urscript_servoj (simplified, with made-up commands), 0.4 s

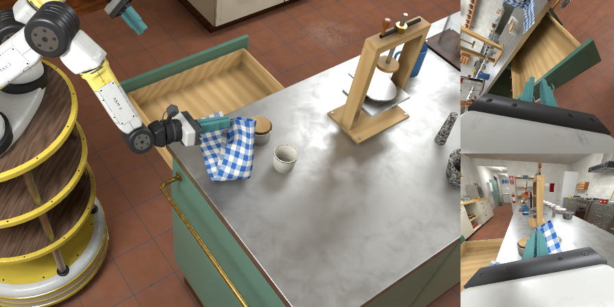R joints -22 45 -26 111 -37 -64 10, 776 19 1028, 81 57 -15, 59 -77 23, 3. L joints 32 46 -60 121 -97 -97 -56, 374 487 930, 77 -36 -53, -60 -9 -80, 16. Camera 933 -1034 2163, -8 64 -77, 98 19 6
right: servoj([-0.3860, 0.7897, -0.4473, 1.9412, -0.6440, -1.1114, 0.1675])
right: rq_move(249)
left: servoj([0.5623, 0.8018, -1.0453, 2.1076, -1.6891, -1.6896, -0.9828])
left: rq_move(218)

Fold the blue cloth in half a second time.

right: servoj([-0.6984, 0.8947, -0.5209, 2.0557, -0.2413, -1.1700, -0.3999])
right: rq_move(255)
